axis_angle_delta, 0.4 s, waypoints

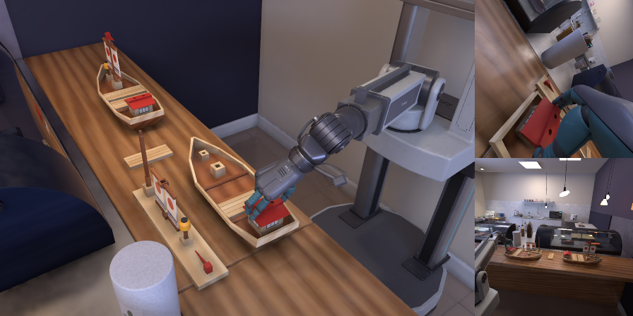R 679 87 114, -1 -35 -94, 100 -5 1, 81, tips 15 -1 122, 24 95 122, 6 95 124, -8 28 64, -17 31 56. Base. Camera 1161 624 787, -47 -65 -60, -81 59 0

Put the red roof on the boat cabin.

position: 0.0 0.0 -0.1; gripper: 9.3; thumb: 0.0 -0.8 0.0; index: 0.0 0.8 -0.3; middle: 0.0 0.8 0.0; ring: 0.0 0.0 0.4; little: 0.0 0.0 0.4
